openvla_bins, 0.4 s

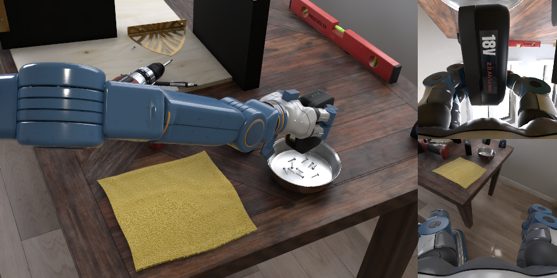R -188 249 615, 55 -5 83, 79 36 -50, 115, tips 0 -72 116, 15 70 117, -15 70 117. L 186 -54 1005, 65 -14 74, -71 -46 53, 39, tips 0 31 115, 16 -31 117, -14 -31 117. Camera 1546, 4 -75 -66

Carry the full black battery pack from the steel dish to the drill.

128 128 128 128 128 128 255 128 128 128 128 128 128 128 128 128 111 117 136 102 131 163 55 128 128 128 128 128 128 128 128 128
